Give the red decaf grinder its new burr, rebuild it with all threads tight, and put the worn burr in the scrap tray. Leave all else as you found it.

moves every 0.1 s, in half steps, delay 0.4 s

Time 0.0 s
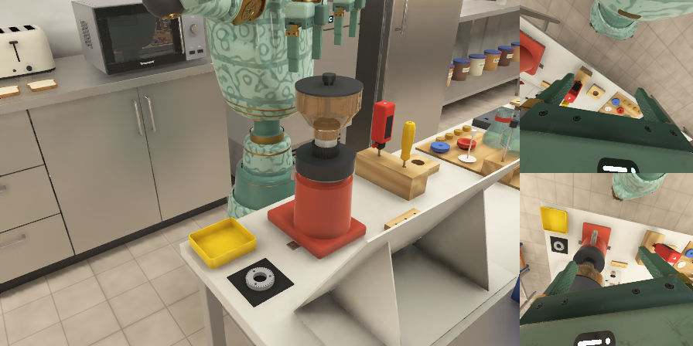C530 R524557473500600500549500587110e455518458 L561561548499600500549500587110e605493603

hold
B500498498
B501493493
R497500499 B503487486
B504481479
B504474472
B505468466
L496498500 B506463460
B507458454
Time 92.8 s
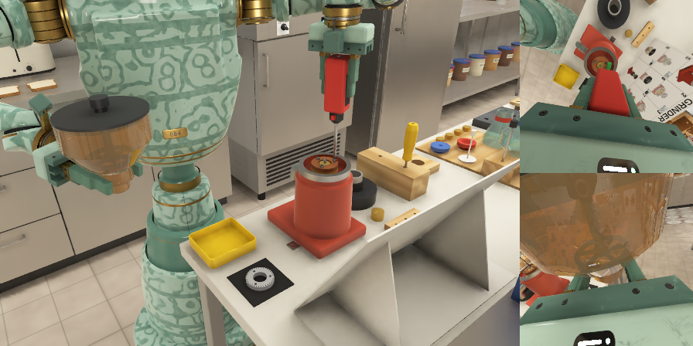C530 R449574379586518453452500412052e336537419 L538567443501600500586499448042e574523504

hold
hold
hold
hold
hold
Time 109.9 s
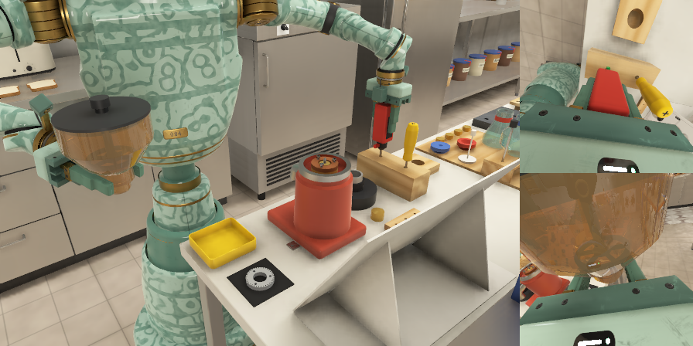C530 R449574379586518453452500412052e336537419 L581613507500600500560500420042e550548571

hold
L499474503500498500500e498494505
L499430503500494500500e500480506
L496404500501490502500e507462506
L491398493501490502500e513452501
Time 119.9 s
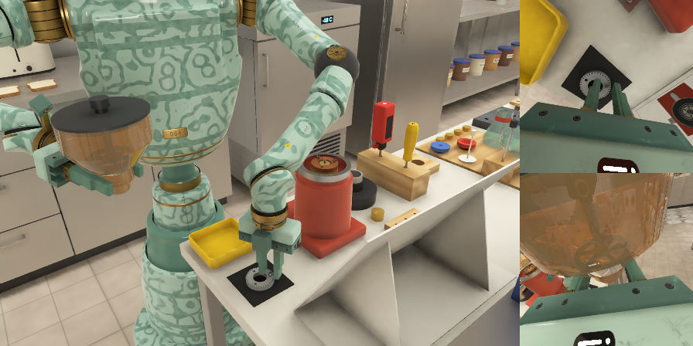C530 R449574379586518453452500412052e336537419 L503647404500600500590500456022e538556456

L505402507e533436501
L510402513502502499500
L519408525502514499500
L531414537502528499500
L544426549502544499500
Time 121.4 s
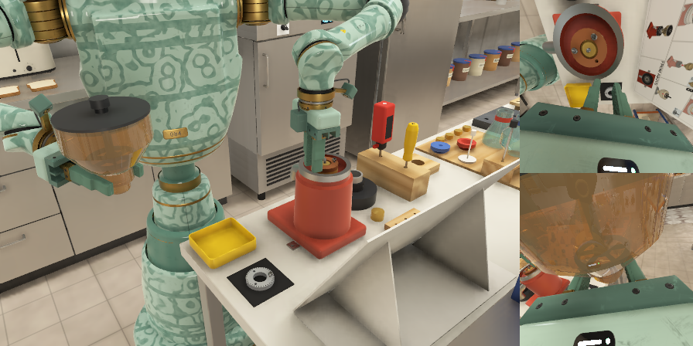C530 R449574379586518453452500412052e336537419 L527599431500600499530499405022e569531485

hold
L500500500
hold
hold
hold
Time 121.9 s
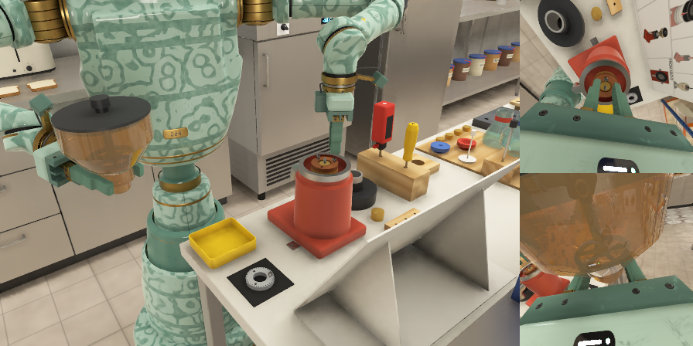C530 R449574379586518453452500412052e336537419 L538597443500600500495500400022e574531504

hold
hold
L503512501
L503526503
L503528501
L501522502
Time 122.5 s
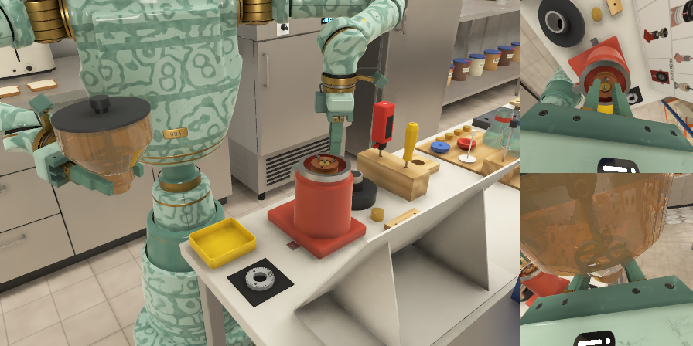C530 R449574379586518453452500412052e336537419 L538597443500600500496500400022e574531504

hold
L499502503
hold
L500500500500502500496
hold
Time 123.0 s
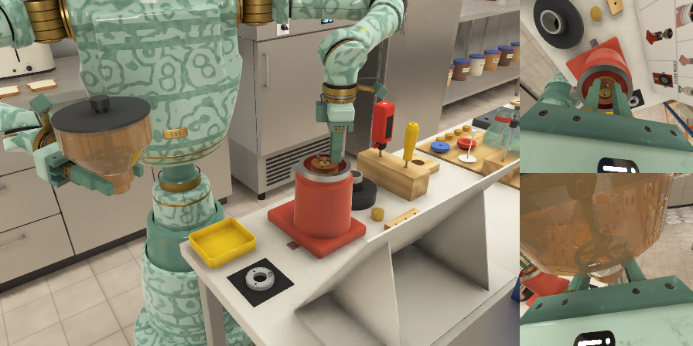C530 R449574379586518453452500412052e336537419 L539603443500600500496500400022e574533504

L500498500500500500496
hold
L499498503500500500496
L499500503
L500500500498500501497
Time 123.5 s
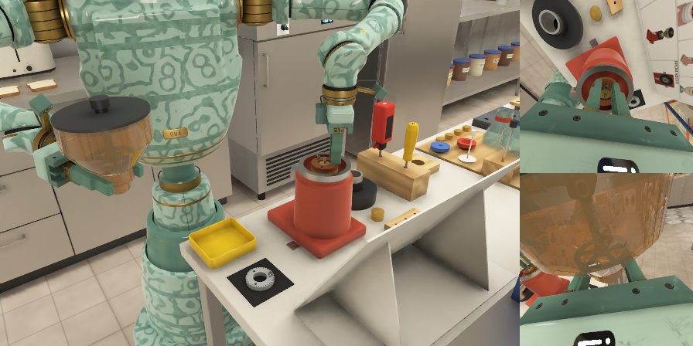C530 R449574379586518453452500412052e336537419 L539603443500600500495500400014e574533504

hold
hold
hold
hold
hold
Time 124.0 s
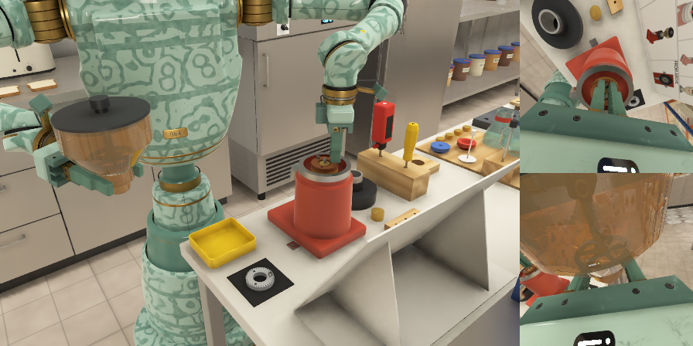C530 R449574379586518453452500412052e336537419 L539603443500600500495500400008e574533504

L501496502500488500500
L501494502500474500500
L500494500500462500500
L498490501500456500500
L499476503500470500500
L498458501500488500500
L485444489500494500500e498474484
L467446477502492499500
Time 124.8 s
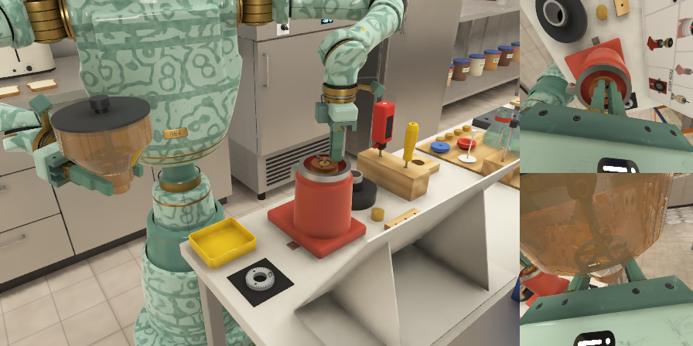C530 R449574379586518453452500412052e336537419 L539602443500600499513499401008e574533504

L446484459502486499500
L432524446501482502500
L427542444501480502500
L426544442498478501500
L426544442498478501500
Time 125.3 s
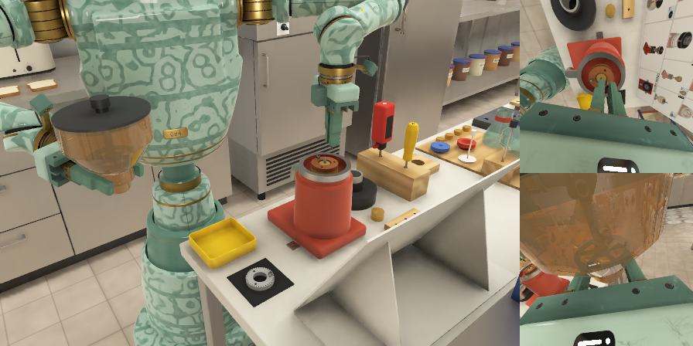C530 R449574379586518453452500412052e336537419 L535591440500600499530499405008e574527501

L427544444498480501500
L427546444498480501500
L427552444498478501500
L435562449498480501500
L446574458498482501500
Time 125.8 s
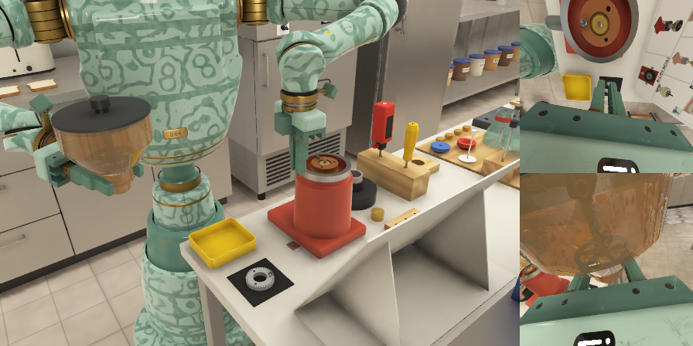C530 R449574379586518453452500412052e336537419 L516601425500600500548500412008e564531476

L461588469498488501500
L476596479
L489602489
L497598497e475556502
L501560502e486532502
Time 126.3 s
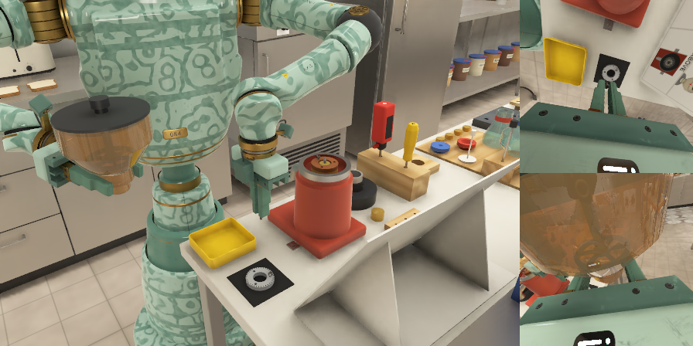C530 R449574379586518453452500412052e336537419 L498617410501600501564500423008e547540457

L503520501
hold
L501500502498500501500
hold
hold
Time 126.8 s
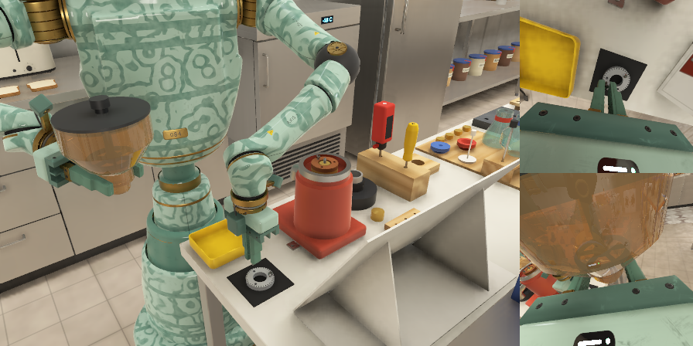C530 R449575379586518453452500412052e336537419 L495641407501600501565500424008e538555455

hold
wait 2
L503510501
L503518501
L500516500
L500512500
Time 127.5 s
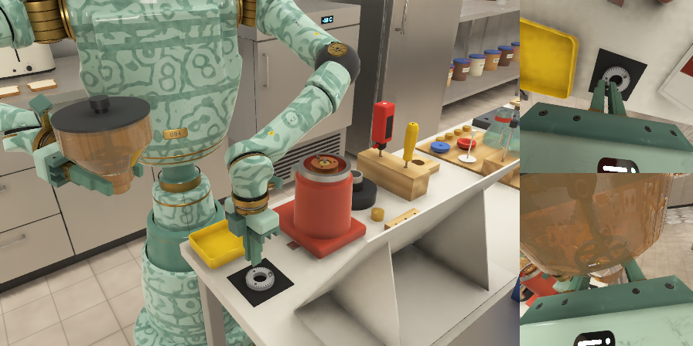C530 R449574379586518453452500412052e336537419 L495641407500600500565499424008e538555455

L500510500
L501510502
L501510502
hold
hold
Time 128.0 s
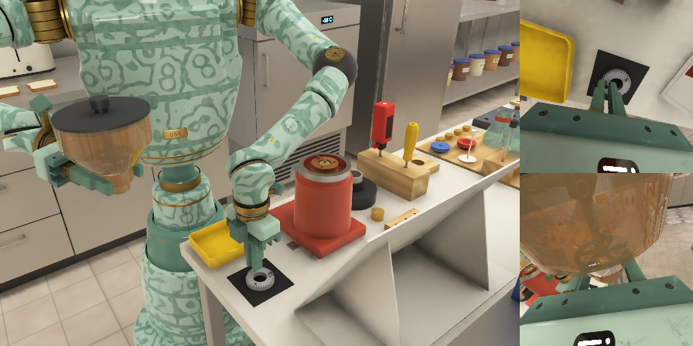C530 R449574379586518453452500412052e336537419 L495645407500600500565499424008e537557456

L502496504
L502488504
L500480500
L498478501
L499484503
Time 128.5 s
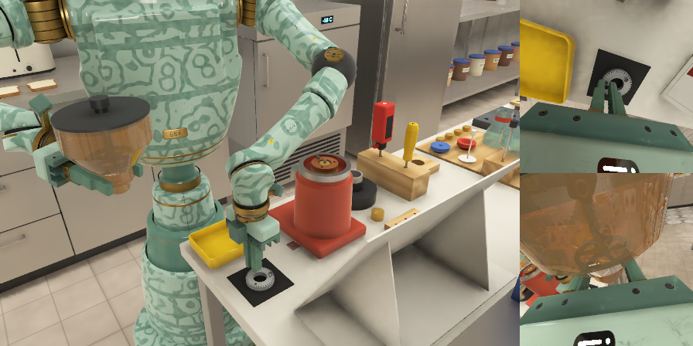C530 R449574379586518453452500412052e336537419 L495645407500600499565499424008e537557456

hold
hold
L500500500
hold
hold
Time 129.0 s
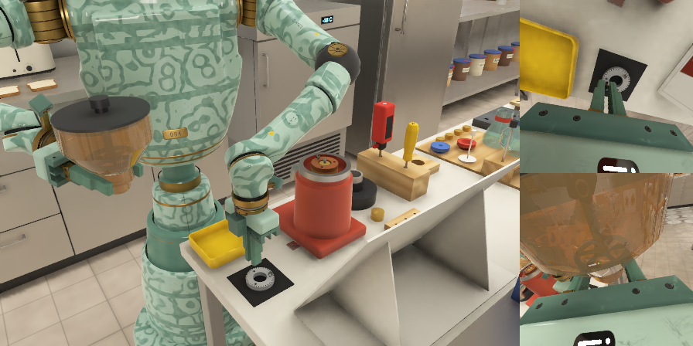C530 R449574379586518453452500412052e336537419 L495641408500600499565499424008e539555455

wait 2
L498508501
L498516501
L498516501
L500512500
L500510500
L501508502
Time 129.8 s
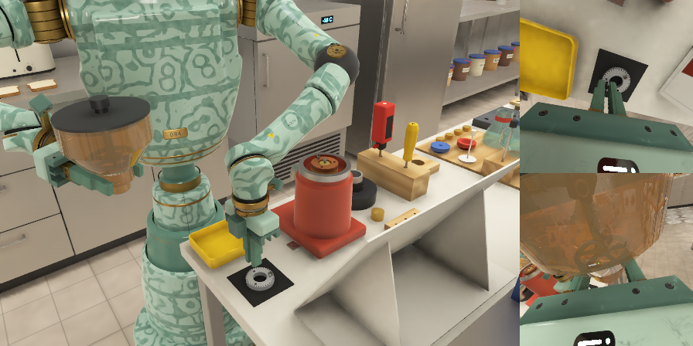C530 R449574379586518453452500412052e336537419 L495643408501600500565499424008e538556455

hold
hold
hold
L500502500
L500506500500500500514
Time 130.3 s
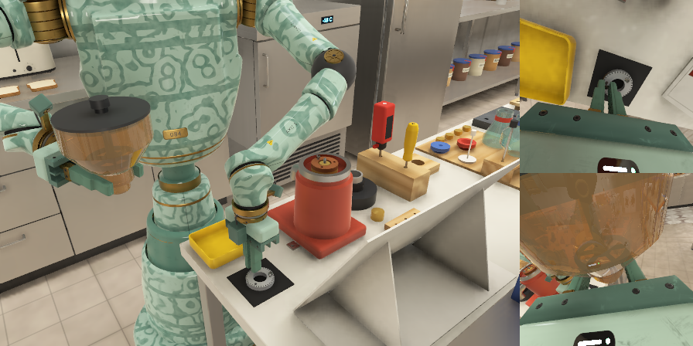C530 R449574379586518453452500412052e336537419 L495646408500600500565499424008e537558456

hold
hold
hold
L500492500500498500500
L501456502500482500500
L502418504501464502500
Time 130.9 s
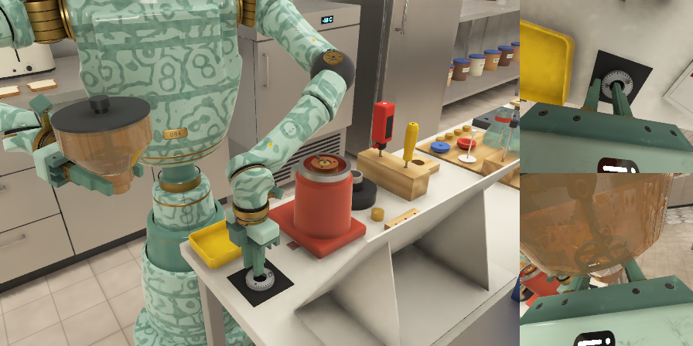C530 R449574379586518453452500412052e336537419 L495647407501600500565499424022e536559456

L503402507501456502500
L510402513503454501500e533430501
L521408526503452501500
L531414537502452499500
L542426550502452499500
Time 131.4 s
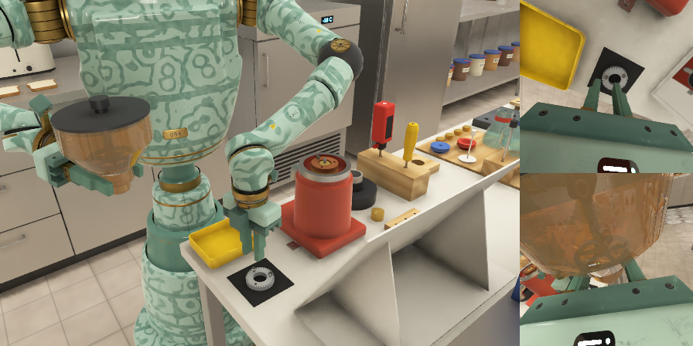C530 R449574379586518453452500412052e336537419 L495635408500600499578500437022e540553456

L553438560503452501500
L560448566503454501500
L561454568503456501500
L561456568502456499500
L561456568502456499500
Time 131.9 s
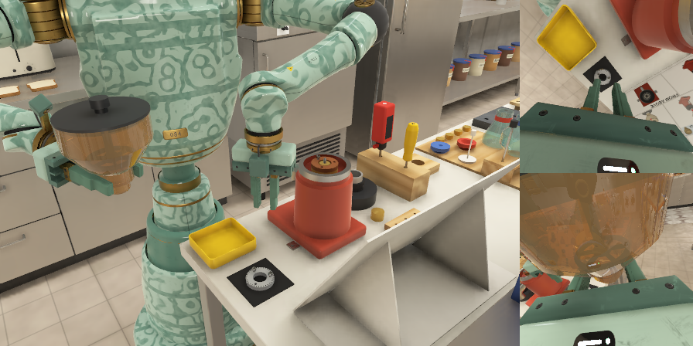C530 R449574379586518453452500412052e336537419 L503612417500600499597500478022e552535461

L561456568503458501500
L561462568503458501500
L554486562502460499500
L545508551502468499500
L527510530502482499500
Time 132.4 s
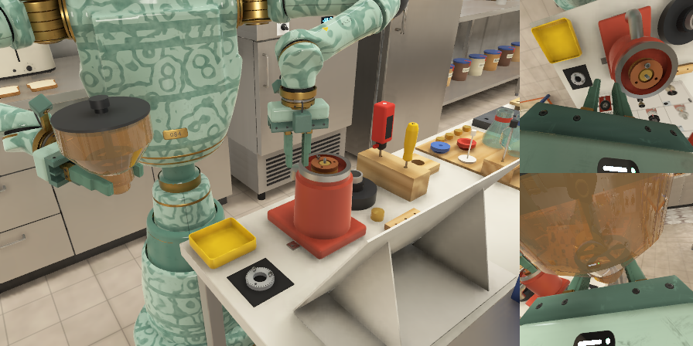C530 R449574379586518453452500412052e336537419 L519599434500600499598500520022e567526482

L509504511502494499500
hold
hold
hold
hold
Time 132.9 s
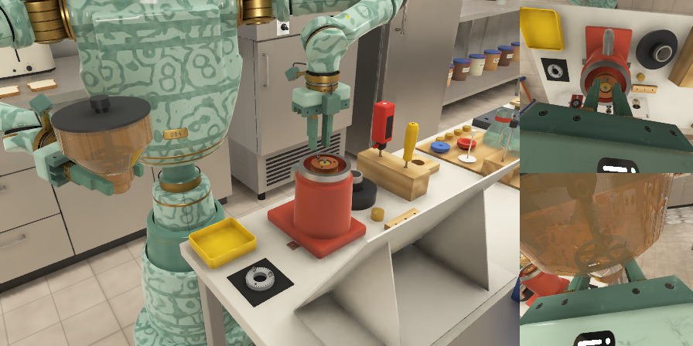C530 R449574379586518453452500412052e336537419 L531597447500600500589500545022e574525502

hold
L498514501
L496526500
L496528500
L498522501
L499512503
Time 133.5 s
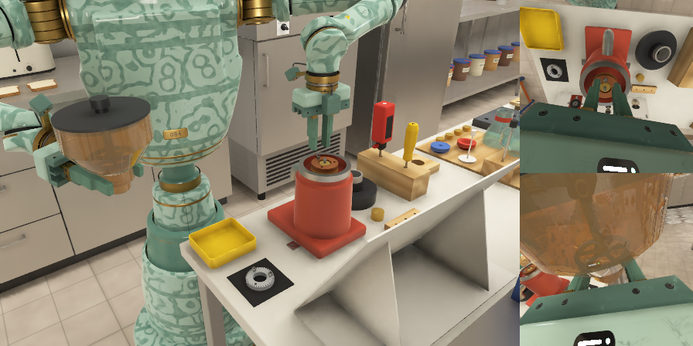C530 R449574379586518453452500412052e336537419 L531598447500600500589500545022e574525502

hold
hold
L500498500500500500496
hold
hold
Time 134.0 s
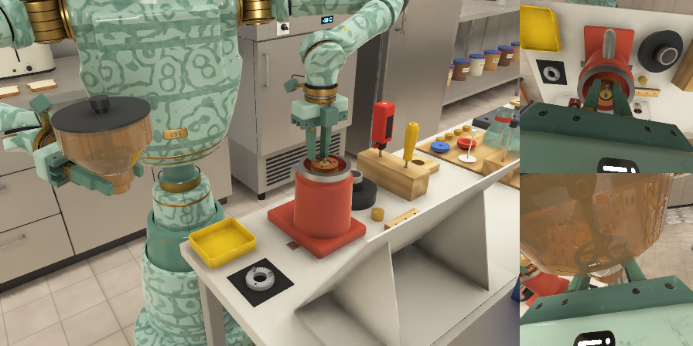C530 R449574379586518453452500412052e336537419 L530603447500600500589500545022e574528500

L501500502498500501496
hold
L499498503500500500496
L498498501
L500500500500500500497
hold
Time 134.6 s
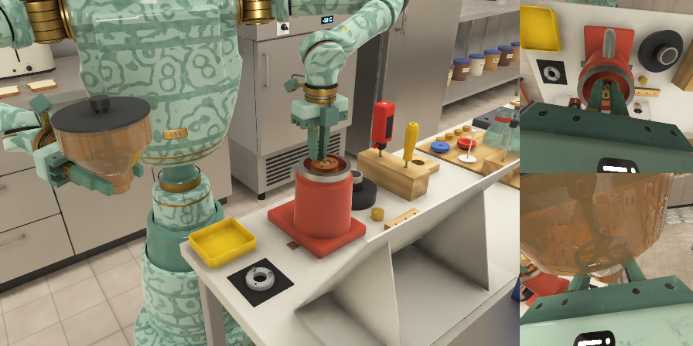C530 R449574379586518453452500412052e336537419 L530603447500600500589500545014e574528501

hold
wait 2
L500496500500488500500
L500494500500474500500
L498494501500462500500
L498490501500456500500
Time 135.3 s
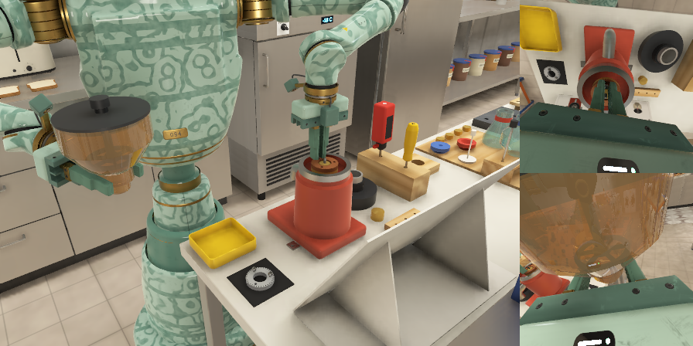C530 R449574379586518453452500412052e336537419 L530603447500600500589500545008e574528501

L501476502500470500500
L499456503
L495430498500498500500
L490422487500498500500
L475472465500492500500
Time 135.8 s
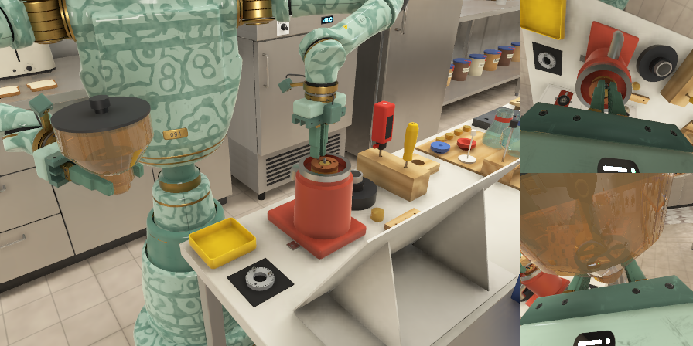C530 R449574379586518453452500412052e336537419 L530602447500600500574500567008e574527501

L460532445503484501500
L454564437503482501500
L454572437498484501500
L456572440498484501500e462524418
L457572442498484501500
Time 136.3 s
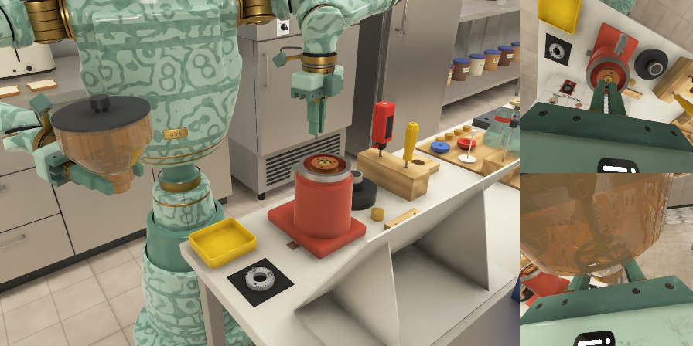C530 R449574379586518453452500412052e336537419 L527588443500600499568500573008e573521498

L456572440498484501500
L455574439498484501500
L455574439496484502500
L454574441496484502500
L454572441498484501500
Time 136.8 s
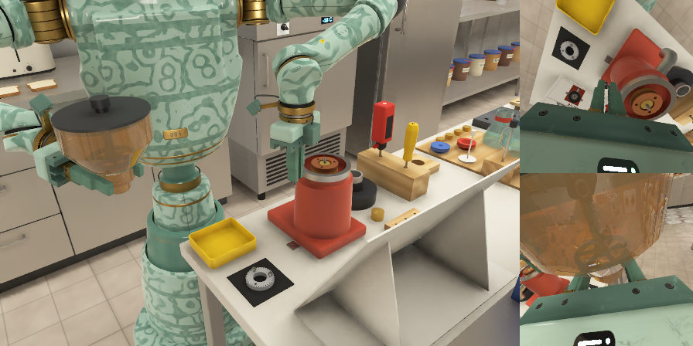C530 R449574379586518453452500412052e336537419 L515607426500600501555499583008e563527474

L455572439498486501500
L455574439498486501500
L459568443496486500500
L474542468496490500500
hold
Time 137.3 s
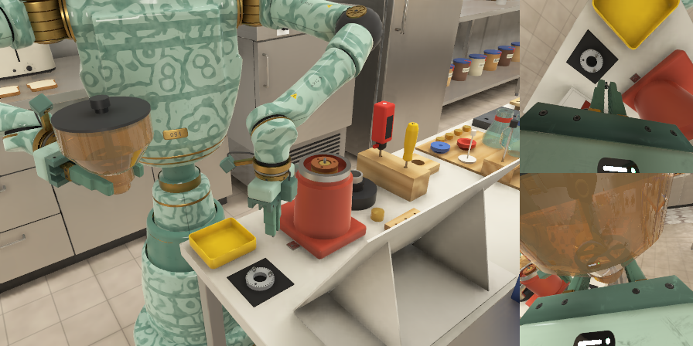C530 R449574379586518453452500412052e336537419 L503628409500600501542499591008e546540457

hold
L502500499
hold
hold
hold
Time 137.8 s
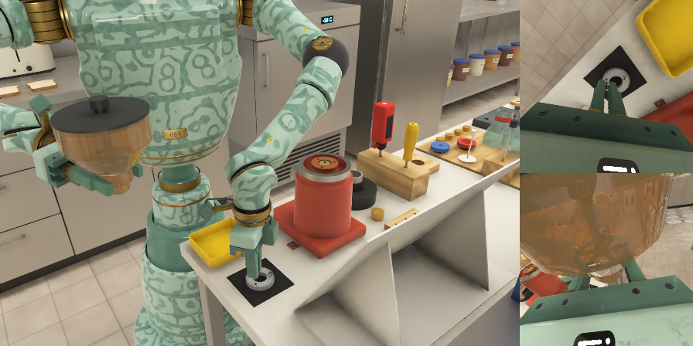C530 R449574379586518453452500412052e336537419 L495641399500600500532500595008e532551450

hold
hold
L498508501
L499516503
L499516503
L500512500
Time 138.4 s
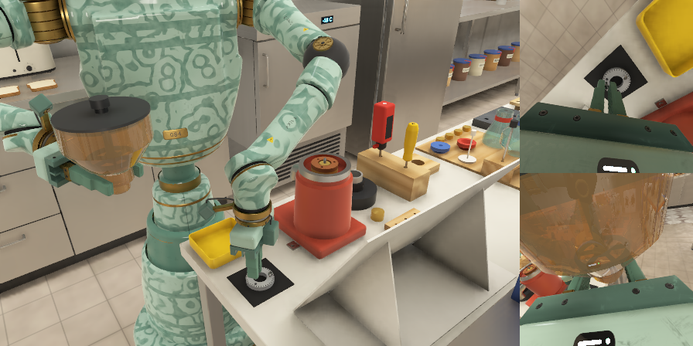C530 R449574379586518453452500412052e336537419 L496642398500600500532500595008e532551450

L500508500
L500506500
L501504502
hold
hold
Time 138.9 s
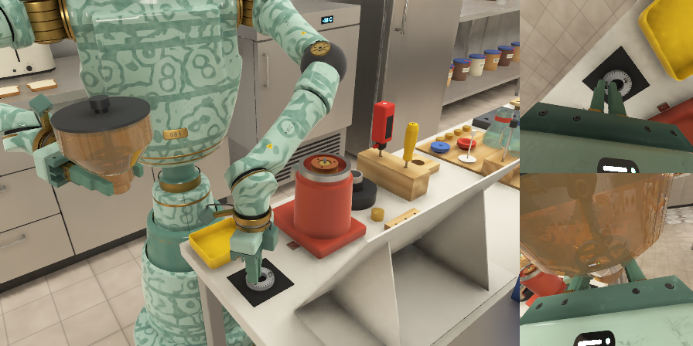C530 R449574379586518453452500412052e336537419 L495645398500600500532500595008e530553450

hold
L498502501
L498506501500500500514
hold
hold
hold
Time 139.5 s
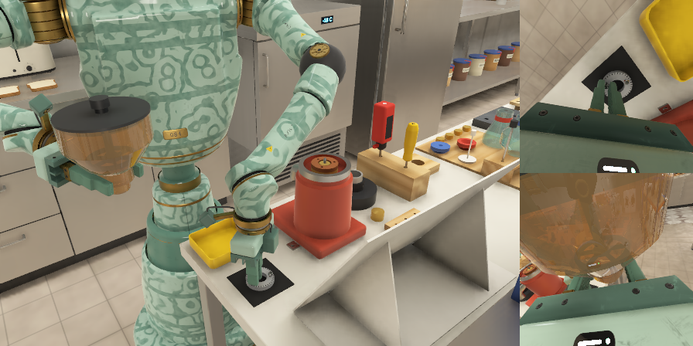C530 R449574379586518453452500412052e336537419 L495646399500600500532500595008e530554450

L501492502
L501454502
L502414504500500500540
L508398508500500500540
L513398516502504499526
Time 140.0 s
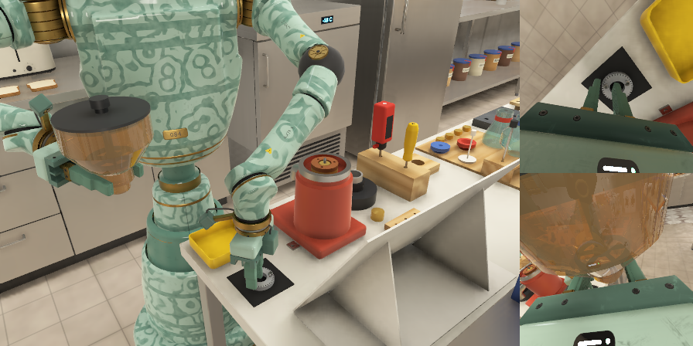C530 R449574379586518453452500412052e336537419 L495647399500600500532500595022e530555450

L525404529502516499500e547432519
L537414543502532499500
L548428558502546499500
L556442568502552499500
L562450572502554499500
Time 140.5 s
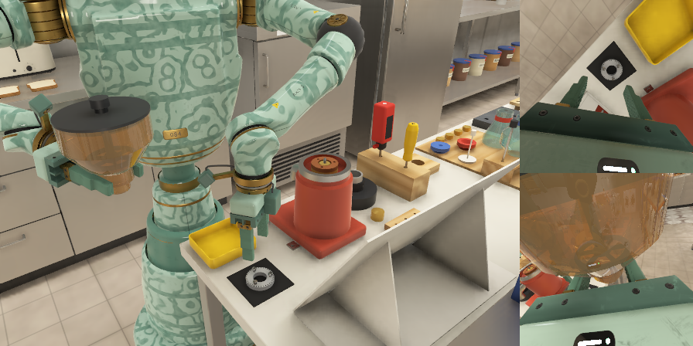C530 R449574379586518453452500412052e336537419 L497624401500600499535501594066e538541451

L565454573502556499500
L563458574501554497500
L564458575501554497500
L564456575502554499500
L563462574502552499500
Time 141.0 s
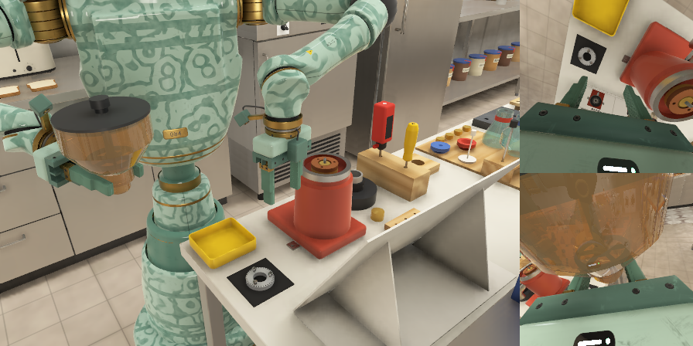C530 R449574379586518453452500412052e336537419 L511606417499600499573501569066e557529466

L557486565502548499500
L546510554502542499500
L526512532502524499500
L509504511
hold
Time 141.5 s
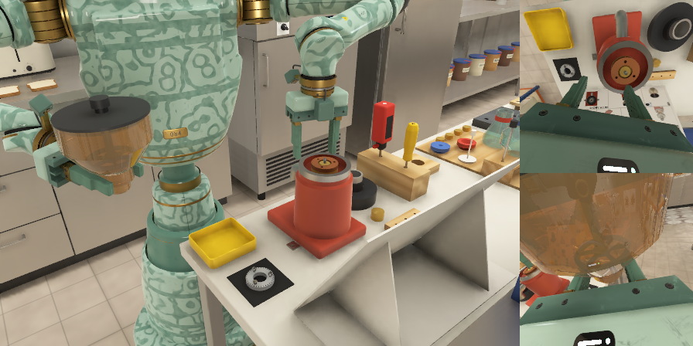C530 R449574379586518453452500412052e336537419 L529595437499600499597501525066e571526491

hold
L501498502
hold
hold
hold
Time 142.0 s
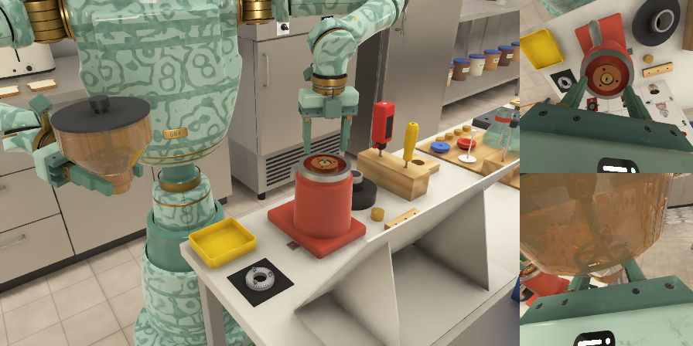C530 R449574379586518453452500412052e336537419 L533597442499600500599501510066e574528501

L500514500
L500526500
L500526500
L500522500
L499522503
L499520503
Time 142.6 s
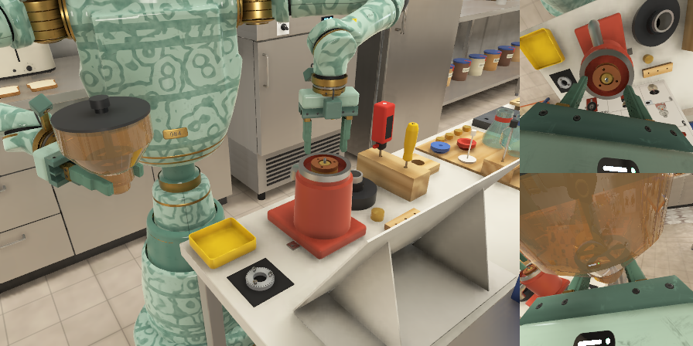C530 R449574379586518453452500412052e336537419 L533598443499600500599500511066e574528500

L500512500
L500502500
hold
L501498502500500500460
L501498502500500500460
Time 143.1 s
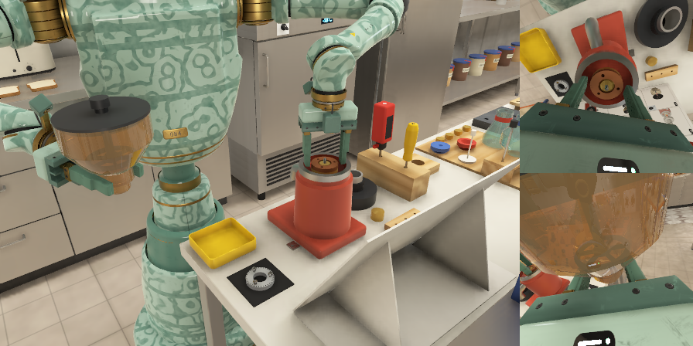C530 R449574379586518453452500412052e336537419 L533605443500600500599500510066e573531499

L498500501500500500460
L498500501499500498490
L500500500500500500490
L500500500500500500490
hold
